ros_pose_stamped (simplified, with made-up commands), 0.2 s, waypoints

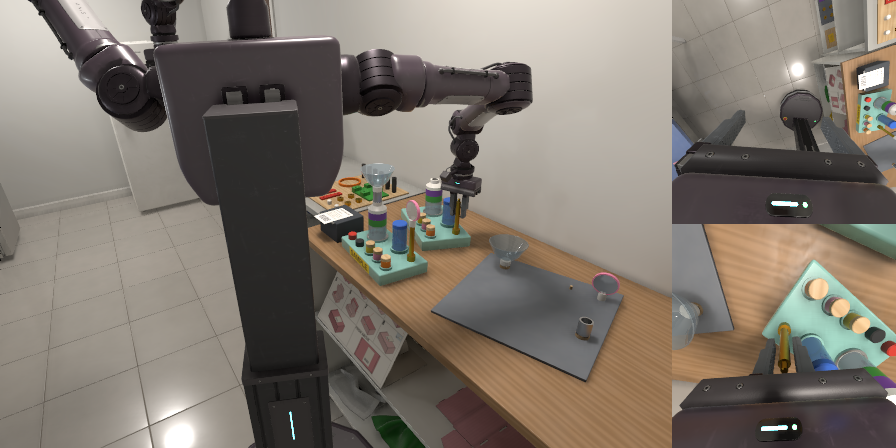R 373 -553 113, 0 0 -100, 76 65 0, 24. L 483 251 507, 0 0 -100, 0 -100 0, 110. Base. Camera -730 -56 662, 89 -9 -44, -12 -99 -5
right_pose: {position: {x: 0.3726, y: -0.5530, z: 0.1134}, orientation: {x: -0.420, y: -0.907, z: 0.001, w: 0.002}}
right_gripper: {position: 0.0242}
left_pose: {position: {x: 0.4830, y: 0.2511, z: 0.5067}, orientation: {x: 1.000, y: 0.000, z: 0.000, w: 0.000}}
left_gripper: {position: 0.1100}
base: {forward: 0.0000, left: 0.0000, turn_left: 0.000}

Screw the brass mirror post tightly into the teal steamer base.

right_pose: {position: {x: 0.3736, y: -0.5523, z: 0.1137}, orientation: {x: -0.204, y: -0.979, z: 0.001, w: 0.002}}
left_pose: {position: {x: 0.4833, y: 0.2509, z: 0.5067}, orientation: {x: 1.000, y: 0.000, z: -0.001, w: 0.000}}
base: {forward: 0.0001, left: 0.0000, turn_left: 0.000}
